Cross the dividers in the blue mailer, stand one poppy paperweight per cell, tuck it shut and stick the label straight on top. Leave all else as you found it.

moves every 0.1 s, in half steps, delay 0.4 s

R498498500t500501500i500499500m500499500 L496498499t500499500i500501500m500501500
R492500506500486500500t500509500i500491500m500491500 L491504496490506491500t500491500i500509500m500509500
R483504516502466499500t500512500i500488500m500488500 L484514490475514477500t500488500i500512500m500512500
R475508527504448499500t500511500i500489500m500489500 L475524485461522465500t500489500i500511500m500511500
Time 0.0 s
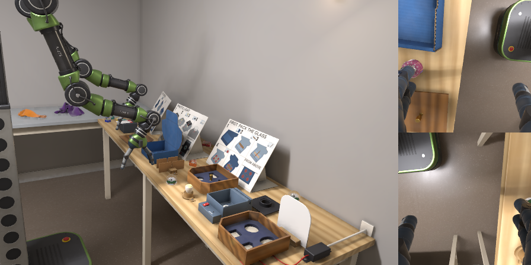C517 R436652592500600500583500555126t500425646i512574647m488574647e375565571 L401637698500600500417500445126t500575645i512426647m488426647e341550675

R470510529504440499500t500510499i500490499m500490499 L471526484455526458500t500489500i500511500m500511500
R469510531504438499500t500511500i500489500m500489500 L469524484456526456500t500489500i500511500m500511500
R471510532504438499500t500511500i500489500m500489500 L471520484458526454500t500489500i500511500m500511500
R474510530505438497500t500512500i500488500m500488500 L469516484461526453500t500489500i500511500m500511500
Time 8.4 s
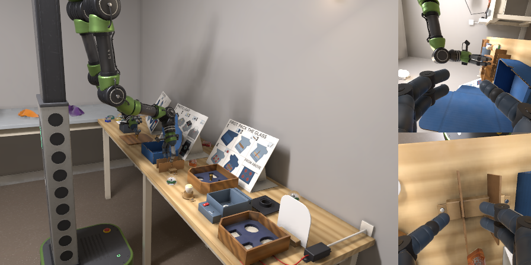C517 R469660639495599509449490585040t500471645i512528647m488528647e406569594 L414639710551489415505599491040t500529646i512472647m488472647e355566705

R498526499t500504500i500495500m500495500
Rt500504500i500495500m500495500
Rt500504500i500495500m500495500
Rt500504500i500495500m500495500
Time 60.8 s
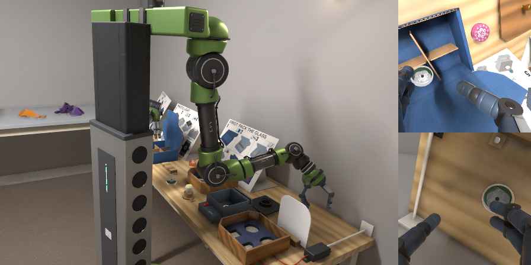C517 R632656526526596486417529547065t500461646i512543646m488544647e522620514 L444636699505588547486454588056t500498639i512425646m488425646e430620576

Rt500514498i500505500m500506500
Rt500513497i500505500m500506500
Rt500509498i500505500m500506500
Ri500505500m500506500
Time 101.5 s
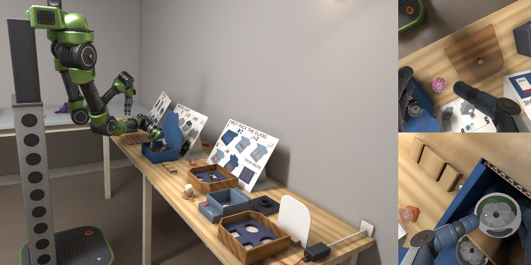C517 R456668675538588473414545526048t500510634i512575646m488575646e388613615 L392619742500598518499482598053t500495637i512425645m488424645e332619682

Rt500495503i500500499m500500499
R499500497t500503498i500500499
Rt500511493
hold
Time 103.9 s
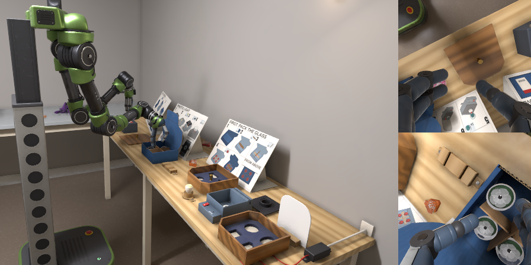C517 R457649675538588473414545526049t500509634i512575646m488575646e389612615 L392619742500598518499482598036t500524646i512471647m488471647e332619682

Lt500497499i500503499
Lt500501500i500501500
Li500501500
hold
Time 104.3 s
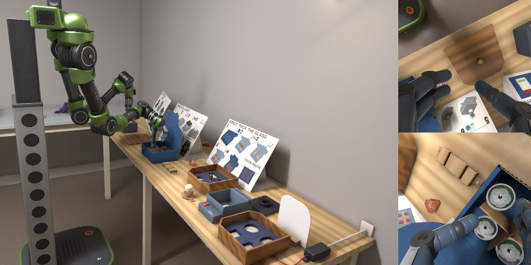C517 R457649675538588473414545526049t500509634i512575646m488575646e389612615 L392619742500598518499482598031t500523645i512475647m488475646e332619682

hold
R499496497 L498496499
R499486497e500486500 L498484499e503486502
R499470497e500470500 L499470497e503470502
R498454499e500456500 L499452497e505456503
R498442499e502452501 L498442496e509450505
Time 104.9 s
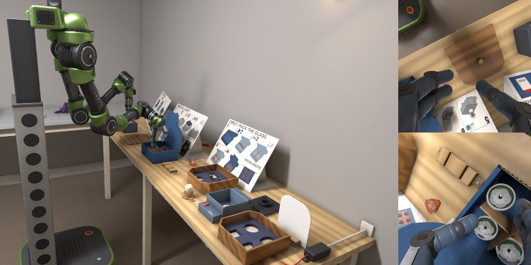C517 R457649675538588473414545526049t500509634i512575646m488575646e389613615 L393619742500598518499482598030t500524645i512477646m488477646e332619682

R498442499e502452501 L499442497e509450505
R499446497e500452500 L499448497e505452503
R499452497e500452500 L499452497e503452502
R499452497e500452500 L497452498e502452501
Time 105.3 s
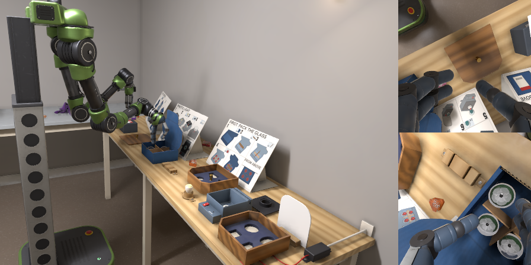C517 R457643675538588473414545526049t500509634i512575646m488575646e389608615 L393613742500598518499482598030t500524645i512477646m488477646e332615682

R499454497e500452500 L497454498e502452501
R499452497e500452500 L498452496e502452501
R499452497e500452500 L499452497e502452501
R498452499e500452500 L499452497500500500500e503450502
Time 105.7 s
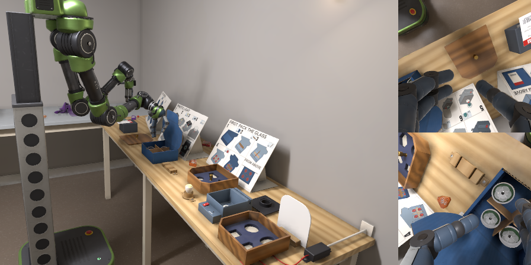C517 R457633675538588473414545526049t500509634i512575646m488575646e389600615 L393603742500598518499482598030t500524645i512477646m488477646e333606682

R498454499e500452500 L499454497e502452501
R498464499e500452500 L499464497e497454498
R499478497e500466500 L499478497e495468497
hold
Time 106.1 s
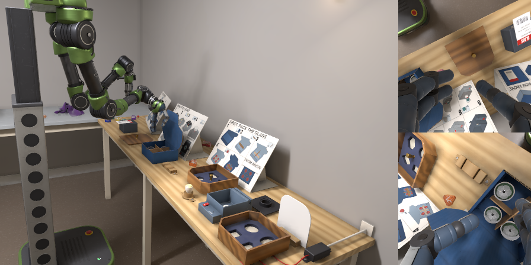C517 R457625675538588473414545526049t500509634i512575646m488575646e389591615 L392595742500598518499482598030t500524645i512477646m488477646e333598682

hold
hold
R504502486518514501500t500472510i500492500m500492500 L516508496489484487500
R508508475536530503500t500467511i500487500m500487500 L532520494478470475500
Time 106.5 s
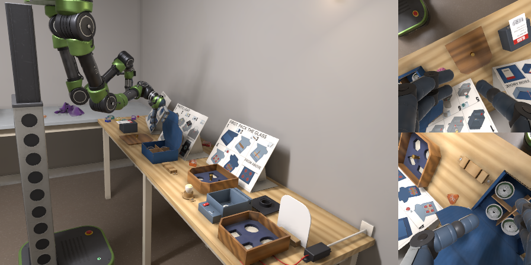C517 R457619675538588473414545526049t500509634i512575646m488575646e389583615 L392589741500598517499483598030t500524645i512477646m488477646e332590682

R510512469546540505500i500487500m500488500 L545528492471460466500
R509510470549544504500i500488500m500488500 L548532490471456463500
R508506472548546506500i500488500m500488500 L548532490471456463500
R508506475548546506500i500488500m500488500 L547532489471456463500
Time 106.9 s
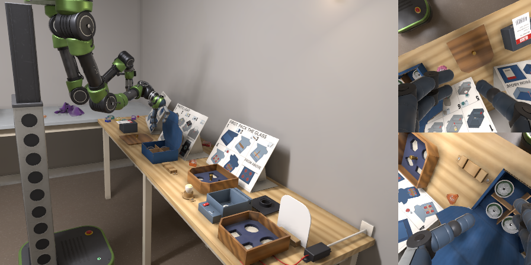C517 R458619674537590476416543532056t500496640i512570647m488570647e389583615 L394590741504599514493486599030t500524645i512477646m488477646e332589682

R511504478548546506500i500488500m500488500 L546532490470456465500
R511506478546546505500i500488500m500488500 L547532489471454466500
R514504481546546505500i500488500m500488500 L547532489472452469500
R515508479546546505500i500488500m500488500 L548534487471450471500
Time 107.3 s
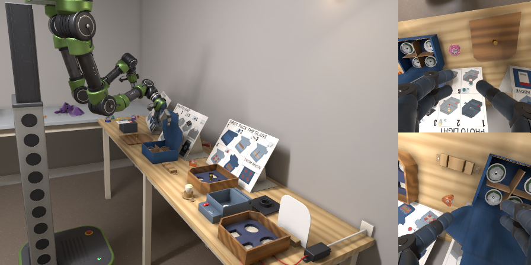C517 R460622670530595496428525565060t500476645i512554646m488554647e389585609 L404596740524597499466509594030t500524645i512477646m488477646e335588685

R515508479548546506500i500488500m500488500 L548534487472450473500
R514508481547546508500i500488500m500488500 L549532488472448476500
R515508483549544509500i500488500m500488500 L549532488472446481500
R515506483548544510500t500508498i500496499m500495499 L549532488470446484500
